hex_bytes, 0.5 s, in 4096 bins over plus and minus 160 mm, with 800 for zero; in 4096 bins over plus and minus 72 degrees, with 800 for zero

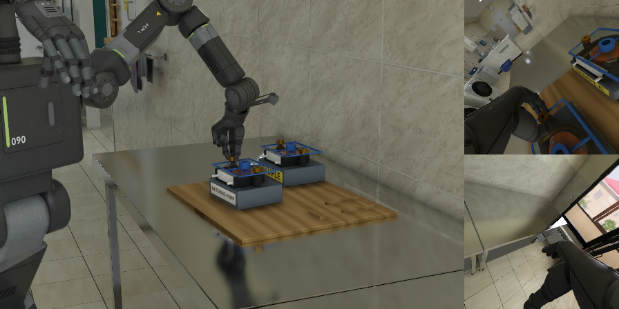R -273 165 1191, 0 100 0, 77 0 -64, 96, tips 15 -12 123, 21 106 124, 4 106 125, -13 107 122, -28 104 102. L -7 493 2029, 0 100 0, 40 0 -92, 17, tips 16 -31 123, 24 -63 125, 6 -64 125, -10 -40 62, -21 -39 56. Camera 616, 0 23 97, 100 2 0

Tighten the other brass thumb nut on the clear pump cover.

8008008008008008000008008008008008008008008008008008008008008008007F37FA8037FD7FDE11FB37FA7B77E77FB8237F18018277EF8017FA7DE7F67F17CB
